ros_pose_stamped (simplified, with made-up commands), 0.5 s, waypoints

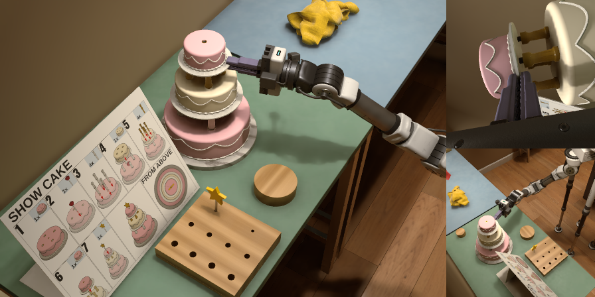R 844 243 255, 76 65 2, 2 1 -100, 3. Base. Camera -75 862 1199, 56 -36 -75, -55 -84 -1
pose: {position: {x: 0.8438, y: 0.2431, z: 0.2553}, orientation: {x: -0.637, y: 0.290, z: -0.298, w: 0.649}}
gripper: {position: 0.0034}
base: {forward: 0.0000, left: 0.0000, turn_left: 0.000}

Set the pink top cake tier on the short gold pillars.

pose: {position: {x: 0.8439, y: 0.2430, z: 0.2493}, orientation: {x: -0.637, y: 0.290, z: -0.298, w: 0.649}}
gripper: {position: 0.0204}
base: {forward: 0.0000, left: 0.0001, turn_left: 0.000}
